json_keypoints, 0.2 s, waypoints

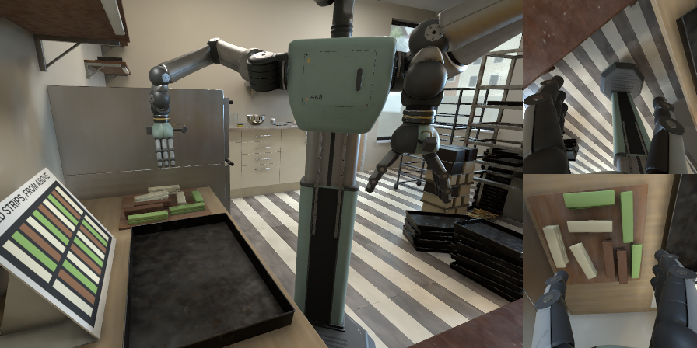R 81 -641 223, -1 0 -100, 78 63 0, 126, tips 0 -74 145, 23 72 147, 0 72 147, -23 72 147. L 360 174 276, 0 0 -100, 0 -100 0, 126, tips 0 76 145, 23 -74 147, 0 -74 147, -23 -74 147. Base. Camera 1014 14 472, -93 -25 -27, -27 96 2
{"right": {"points": [81.5, -640.9, 343.1, 23.9, -686.6, 223.4, 137.8, -595.2, 222.7], "thumb": [0.0, -73.9, 145.3], "index": [23.0, 72.1, 146.9], "middle": [0.0, 72.1, 146.9], "ring": [-23.0, 72.1, 146.9]}, "left": {"points": [360.5, 173.7, 395.6, 360.2, 100.9, 275.5, 360.3, 247.0, 275.7], "thumb": [0.0, 75.7, 144.9], "index": [23.0, -74.0, 146.6], "middle": [0.0, -74.0, 146.6], "ring": [-23.0, -74.0, 146.6]}, "base": [0.0, 0.0, 0.000]}

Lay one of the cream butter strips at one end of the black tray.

{"right": {"points": [72.1, -669.0, 343.0, 22.2, -711.2, 222.8, 121.9, -625.3, 223.3], "thumb": [0.0, -63.9, 145.3], "index": [23.0, 62.1, 146.9], "middle": [0.0, 62.1, 146.9], "ring": [-23.0, 62.1, 146.9]}, "left": {"points": [360.7, 173.4, 396.0, 360.3, 100.6, 275.8, 360.3, 246.7, 276.1]}, "base": [-0.2, -0.1, 0.000]}
